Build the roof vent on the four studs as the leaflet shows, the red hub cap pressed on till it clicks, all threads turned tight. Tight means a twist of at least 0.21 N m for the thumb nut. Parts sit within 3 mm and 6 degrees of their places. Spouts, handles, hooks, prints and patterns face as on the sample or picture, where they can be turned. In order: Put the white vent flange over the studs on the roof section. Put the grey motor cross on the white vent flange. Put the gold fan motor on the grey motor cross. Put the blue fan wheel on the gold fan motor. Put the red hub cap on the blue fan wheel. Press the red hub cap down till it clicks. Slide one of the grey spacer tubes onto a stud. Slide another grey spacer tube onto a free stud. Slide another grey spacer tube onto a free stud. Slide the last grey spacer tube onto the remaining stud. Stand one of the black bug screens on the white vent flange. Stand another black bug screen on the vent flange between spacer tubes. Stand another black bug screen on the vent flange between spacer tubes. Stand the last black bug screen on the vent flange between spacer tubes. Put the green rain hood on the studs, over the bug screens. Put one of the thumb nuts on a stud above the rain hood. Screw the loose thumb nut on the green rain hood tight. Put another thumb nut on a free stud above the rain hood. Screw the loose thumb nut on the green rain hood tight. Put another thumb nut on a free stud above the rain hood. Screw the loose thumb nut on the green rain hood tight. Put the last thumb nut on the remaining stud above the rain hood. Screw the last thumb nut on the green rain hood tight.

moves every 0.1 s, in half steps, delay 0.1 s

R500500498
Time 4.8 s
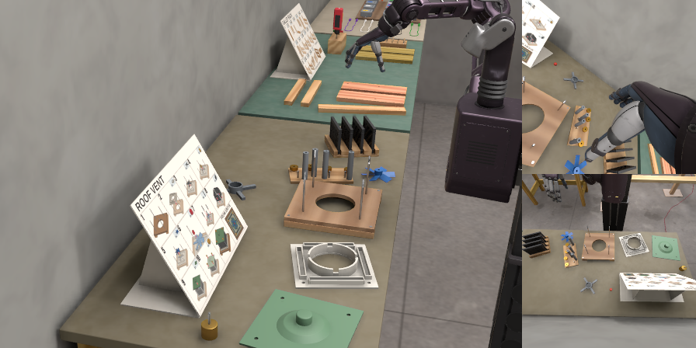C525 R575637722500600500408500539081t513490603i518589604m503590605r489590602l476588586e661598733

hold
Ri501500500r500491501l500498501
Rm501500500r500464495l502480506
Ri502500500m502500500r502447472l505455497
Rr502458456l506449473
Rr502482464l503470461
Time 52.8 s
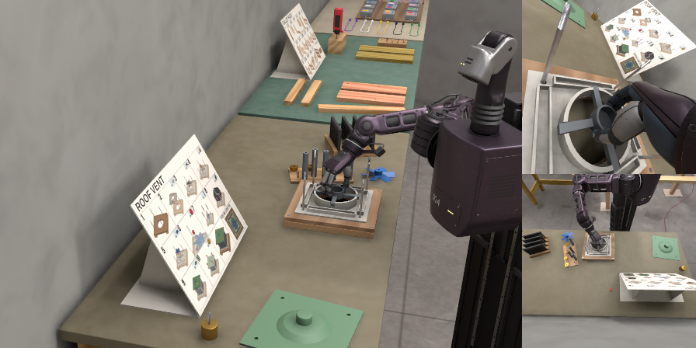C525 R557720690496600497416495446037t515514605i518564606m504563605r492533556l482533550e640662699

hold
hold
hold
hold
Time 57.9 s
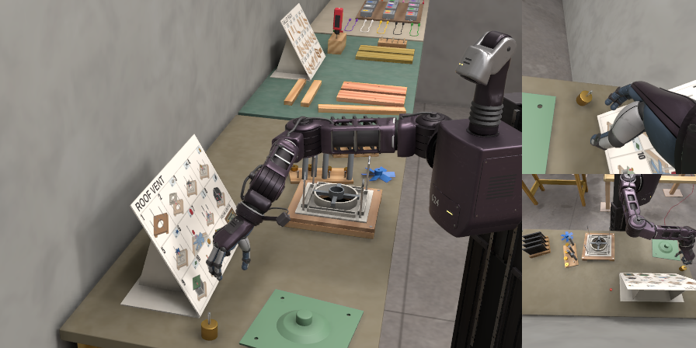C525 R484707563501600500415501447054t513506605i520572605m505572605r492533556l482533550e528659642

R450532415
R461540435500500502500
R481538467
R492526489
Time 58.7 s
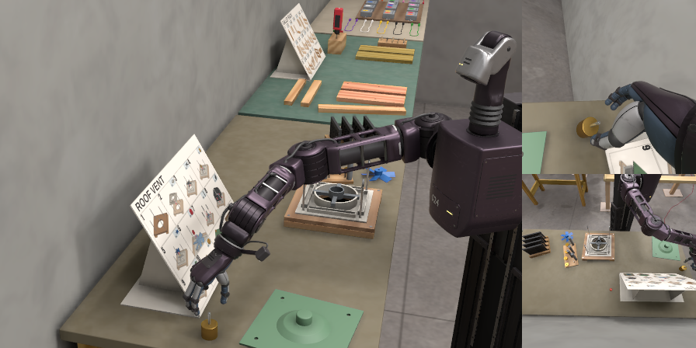C525 R474716548500600500415500448054t513506605i520572605m505572605r492533556l482533550e529665617

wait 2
R504498499
hold
R504498501
hold
R502498500
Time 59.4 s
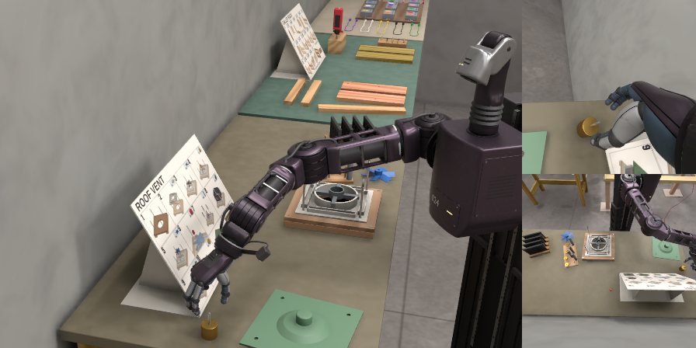C525 R475716548500600500415500448054t513506605i520572605m505572605r492533556l482533550e529665618

hold
R502500498
R502508500t500509499i500495500m500496499r500500499l500500499
R502518500t500503500i500497500m500497500r500501500l501500500
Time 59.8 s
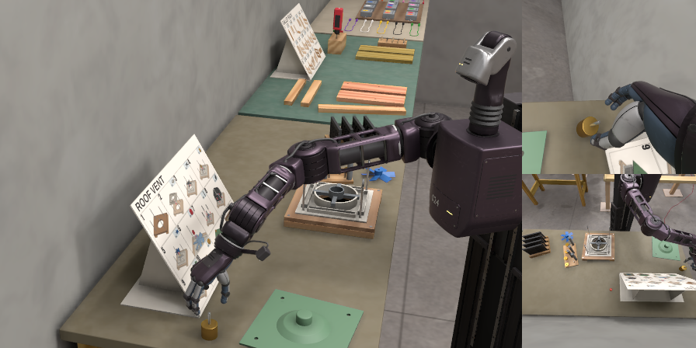C525 R475716548500600500415500448054t513506605i520572605m505572605r492533556l482533550e529665618

R502530500t500512499i499493500m500493499r500500499l500500499
R502536500t500498500i500499500m500499500r500500501l500500501
R502538500i500501500m500501500
R502536498
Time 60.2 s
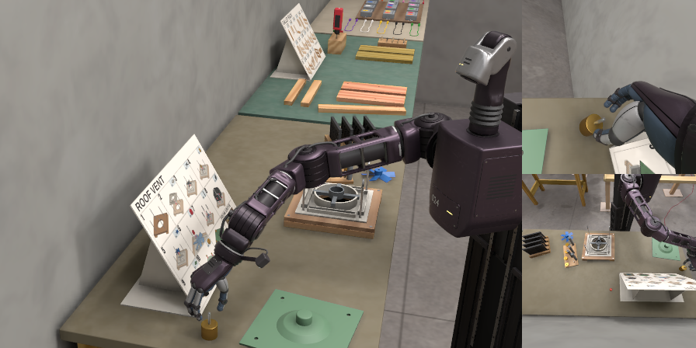C525 R475721548500600500415500448039t513515604i520567605m505567605r492534555l482533550e530668617

R504534497
R502526500
R502514500
Rr500500499
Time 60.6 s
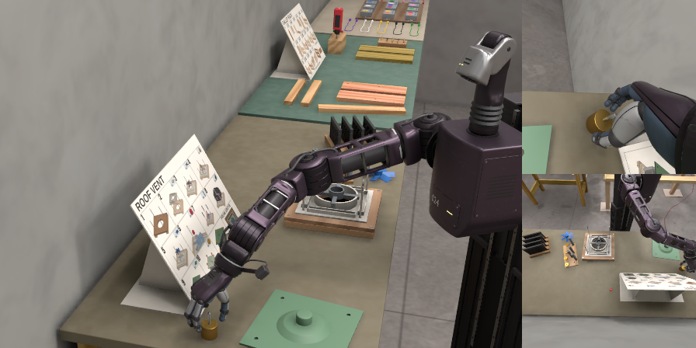C525 R474728548500600500415500448047t513510604i520569605m505569605r492534556l482533551e531671616

hold
hold
Rt501512500i498491500m498491500
hold
Ri498491500m499491500
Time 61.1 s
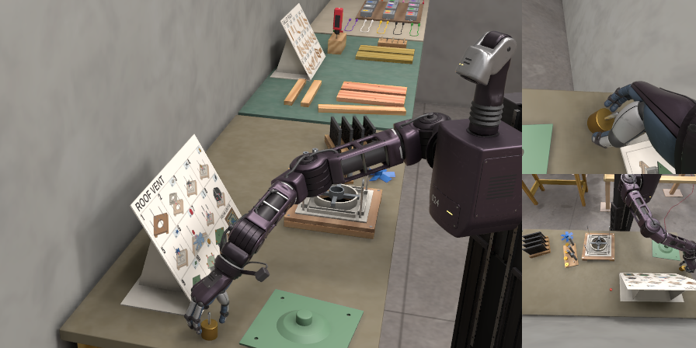C525 R474728548500600500415500448042t513512604i519567605m504567605r492534555l482533551e531672616

Rt501506500i499493500m500494500
Rt501509499i499491499m500491499
Rt501513498i500490498m500491499
Rt501518497m500490499
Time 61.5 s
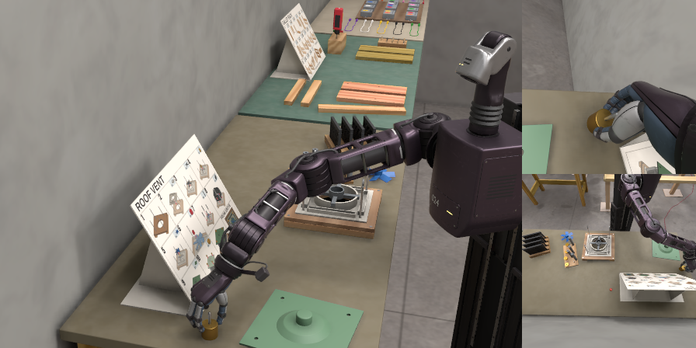C525 R474728548500600500415500448030t514517605i518560606m503559606r492534555l482533551e531672616

Rt501522496i500491499m501489498
Rt500524495m501489496
Rt500524494m502490496
hold
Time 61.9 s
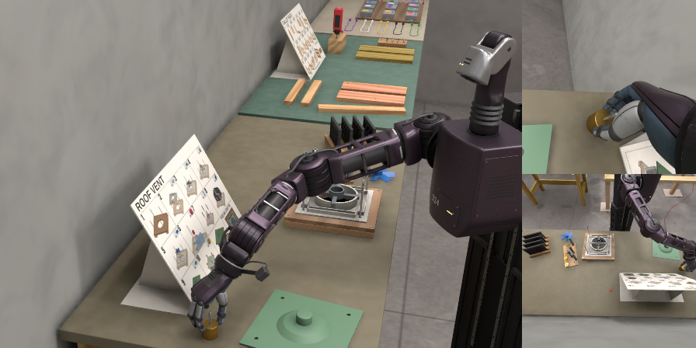C525 R475728548500600500415500448029t515518606i518560607m503558607r492534555l482533551e531672616

hold
R502490500
R504474501e494480511
R513450516e486466537
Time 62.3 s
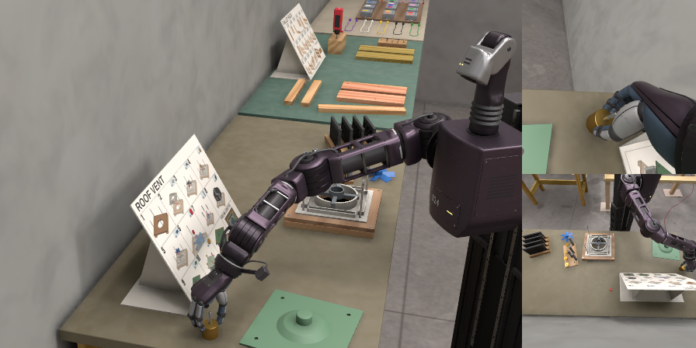C525 R474727548500600500415500448029t515518606i518560607m505559607r492534555l482533551e531672616

R526436538
R541440566
R552454587
R560470598
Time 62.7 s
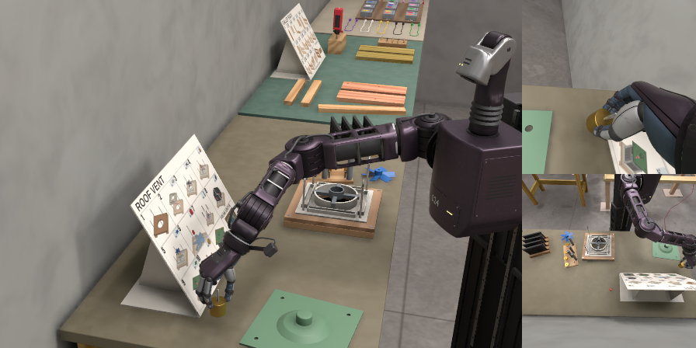C525 R480717557500600500415500448029t515518606i518560607m505559607r492534555l482533551e528665628

R560478600
R563482601
R562484599e532486614
R563484601e540484611
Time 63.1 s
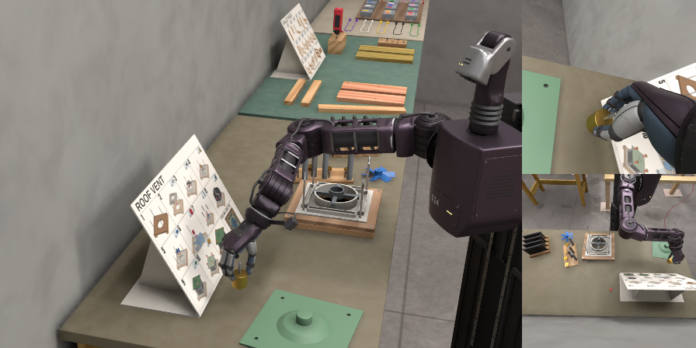C525 R491713577499600500415499448029t515518606i518560607m505559607r492534555l482533551e530663651

R563482601e548482608
R563484601e557486606
R563484601e564484599
R563484601e574482598
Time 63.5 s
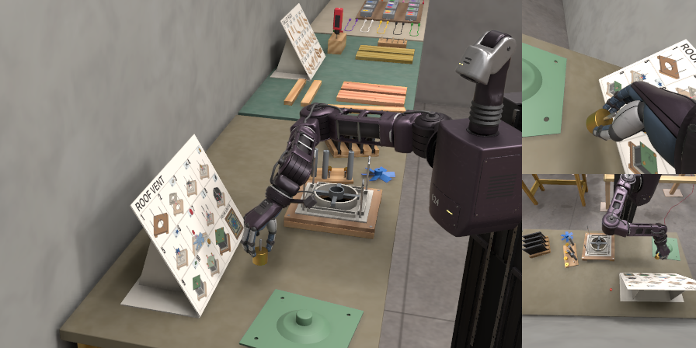C525 R503710597499600500415499448029t515518606i518560607m505559607r492534555l482533551e539660672

R563484601
R563482601500500500500
R563484601
R563484601
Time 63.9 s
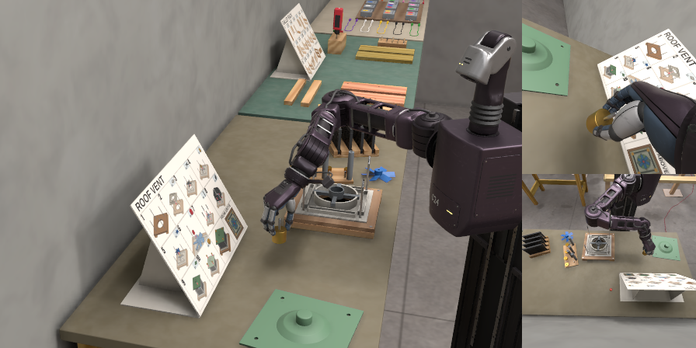C525 R515707617499600500415499448029t515518606i518560607m505559607r492534555l482533551e555657691

R561484602
R561484602
R560484600
R560484600e646478529
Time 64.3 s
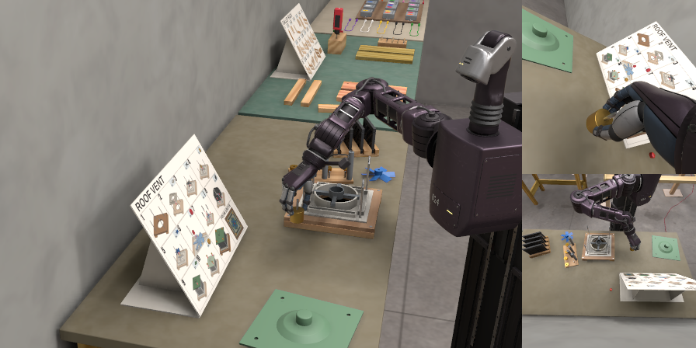C525 R527704638499600500415499448029t515518606i518560607m505559607r492534555l482533551e579653705

R560484598e644480514
R558484598e646478503
R558484598e634476489
R558486598e626480480
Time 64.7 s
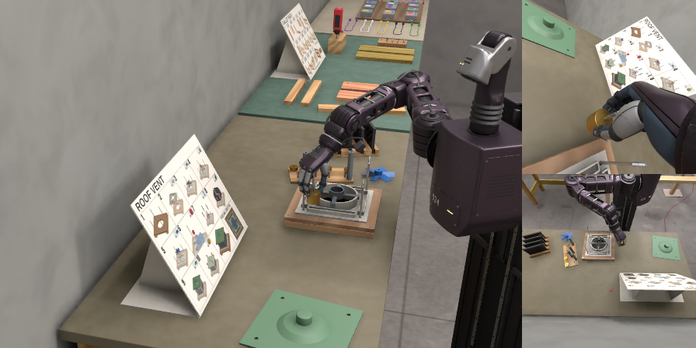C525 R539701658499600499415499448029t515518606i518560607m505559607r492534555l482533551e608648709

R558486598e611486472
R558490600e602502470
R556496598
R550514587
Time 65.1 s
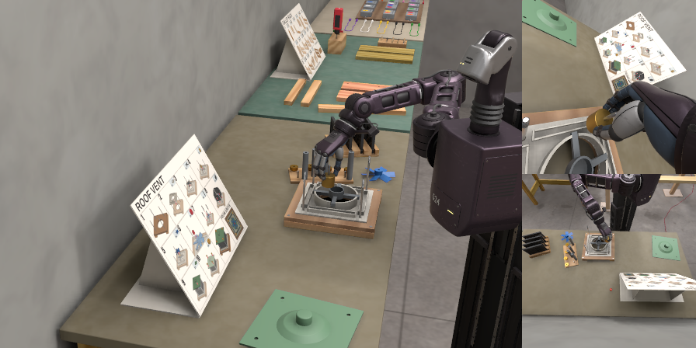C525 R550699678499600499415499448029t515518606i518560607m505559607r492534555l482533551e631646704

R542532570
R525538541
R509532517
R500518502500500500500
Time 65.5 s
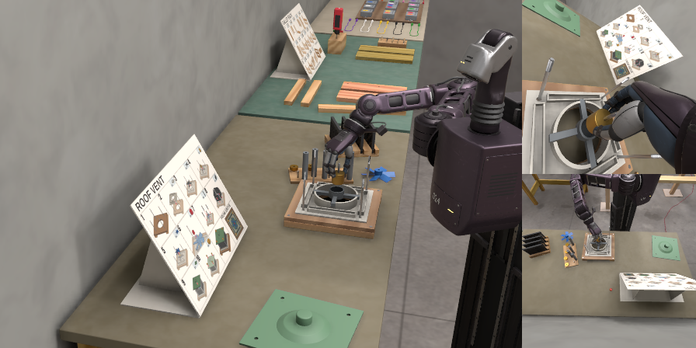C525 R558705690499600499415499448029t515518606i518560607m505559607r492534555l482533551e641650700

hold
hold
hold
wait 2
R495500495
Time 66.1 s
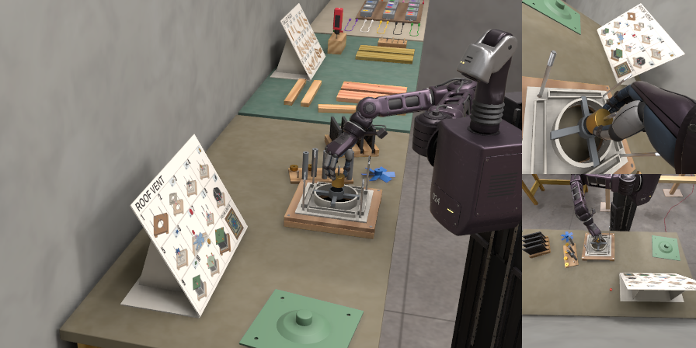C525 R558706690499600499415499448029t515518606i518560607m505559607r492534555l482533551e641651700

hold
hold
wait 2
R498502498
R498508498502500502500
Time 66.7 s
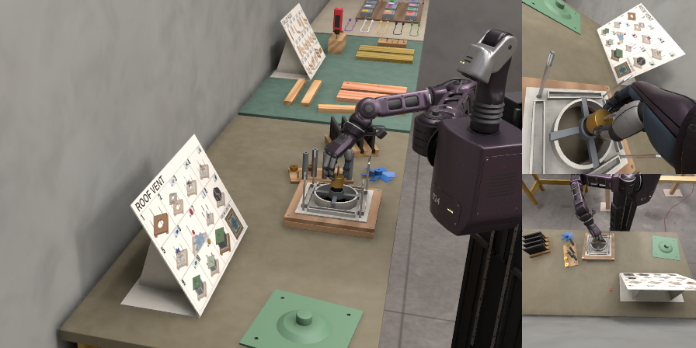C525 R557706690499600499415499448029t515518606i518560607m505559607r492534555l482533551e641651700

R498512498
R500512498
R499510496
R499510496
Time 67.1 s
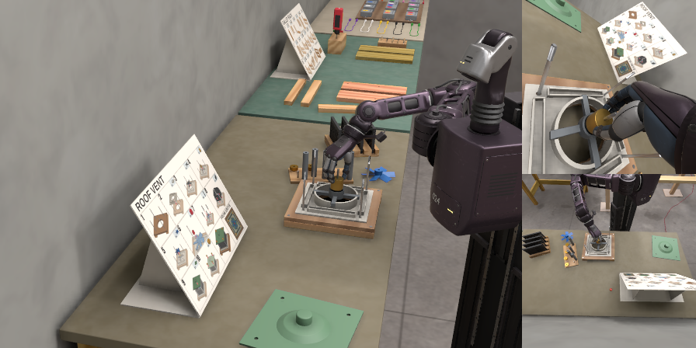C525 R557709690498600500415498448029t515518606i518560607m505559607r492534555l482533551e641651700

R499510496
R500512498
R500512498
R498510498
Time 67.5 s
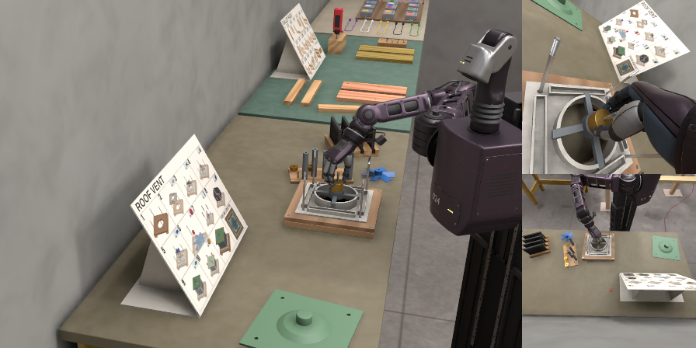C525 R557711690498600500415498448029t515518606i518560607m505559607r492534555l482533551e640652700

R498510498
R497512496
R499512496
hold
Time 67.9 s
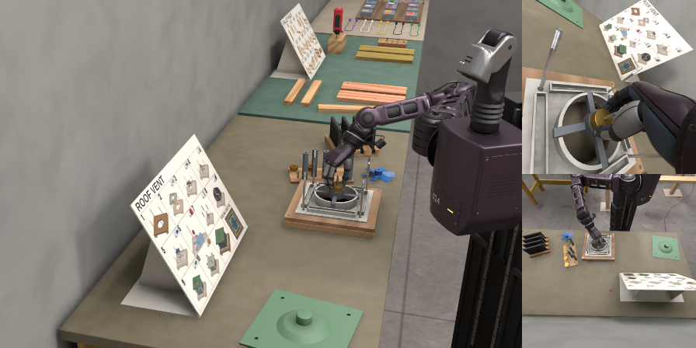C525 R557714690498600500415498448029t515518606i518560607m505559607r492534555l482533551e640653700

hold
R498498498
hold
hold
hold
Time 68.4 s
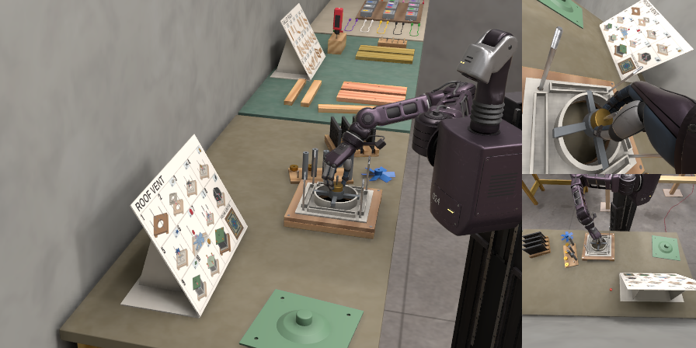C525 R557714690498600500415499448029t515518606i518560607m505559607r492534555l482533551e640653700

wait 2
R500500498t498502499i500495499m500494498
Rt501500500i500499500m500499500
Rt500498500i500503500m500502500
Rt500498500i499505500m500505500
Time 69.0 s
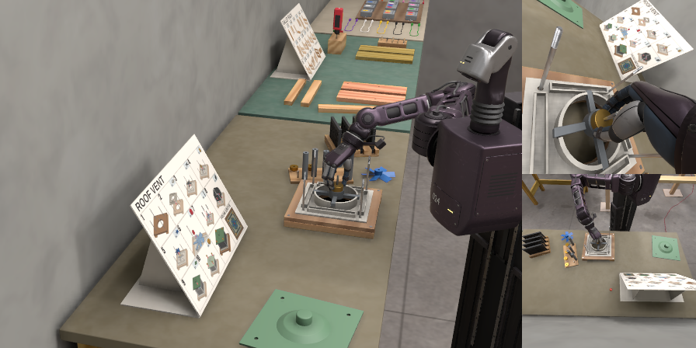C525 R557714690498600500415498448031t514516606i519560607m504559607r492534555l482533551e640653700

Rt500493499i499510499m500510499
Rt499492499i501508499m500509499
Rt499496499i501504499m501505499
Rt499500499i501500499m501500499
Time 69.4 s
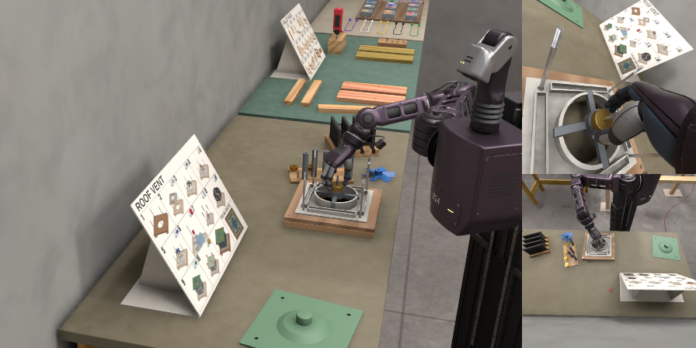C525 R557714690498600500415498448046t514510605i518569606m505568606r492534555l482533551e640653700

hold
Rt499501500i501499500
R499494496
R499482496
R499460504500502500500
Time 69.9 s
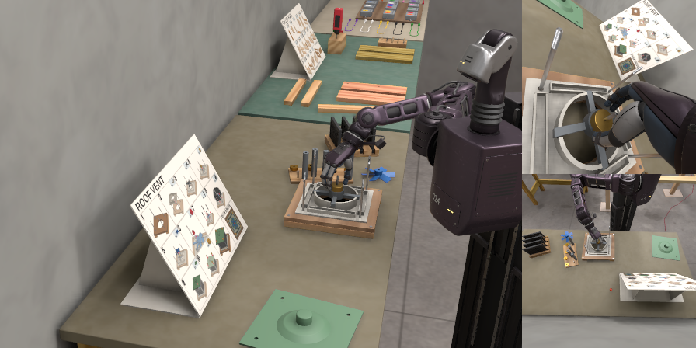C525 R557713690498600500415498448046t513510605i520569605m505568605r492534555l482533551e640653700

R501436518500504500500
R505428542500508500500
R509436571500512500500
R513454595500518500500
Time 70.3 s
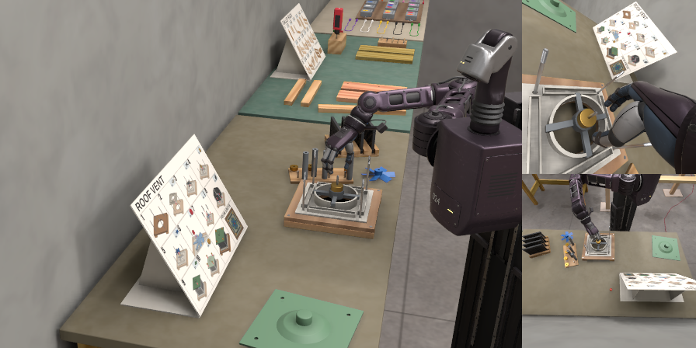C525 R558701696498600500413498451046t513510605i520568605m506568605r492534555l482533551e642649699

R519470606500520500500
R527484609500522498500
R535494608502522498500
R547504602502524498500
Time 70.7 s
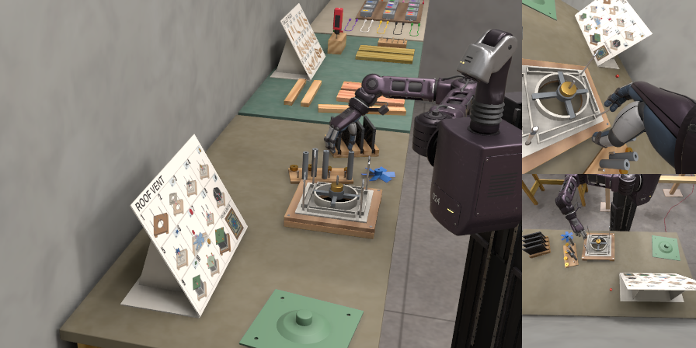C525 R562696717499600499407498463046t513510605i520568605m506568605r492534555l482533551e643649699

R558510598502524500500
R569516588502524500500
R578520581502522498500
R582530570502522498500
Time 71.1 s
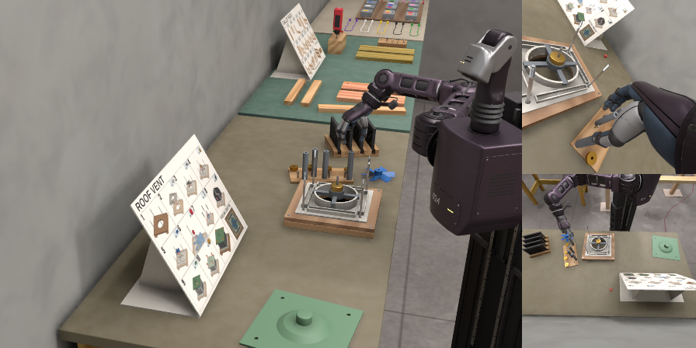C525 R574698736498600500402498479046t513510605i520568605m506568605r492534555l482533551e644652698

R587540563502522498500
R583552554502520498500
R578566546502516498500
R562578535500512498500
